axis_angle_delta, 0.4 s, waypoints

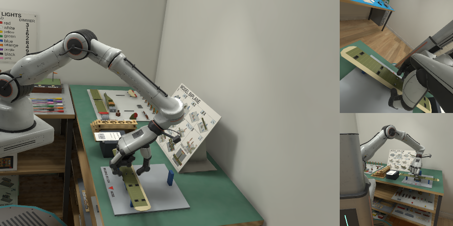R 228 -532 63, 1 4 -100, -88 48 1, 32, tips 22 30 159, 22 104 161, 9 61 105, -14 57 94, -30 56 84. Base. Camera -599 -1291 793, 74 56 -38, 64 -75 16

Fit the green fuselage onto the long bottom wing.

position: -0.1 0.0 4.0; gripper: 3.2; thumb: 0.0 -0.1 0.0; index: 0.0 0.0 0.0; middle: 0.0 0.0 0.0; ring: 0.0 0.0 0.0; little: 0.0 0.0 0.0
base: 0.0 0.0 0.0
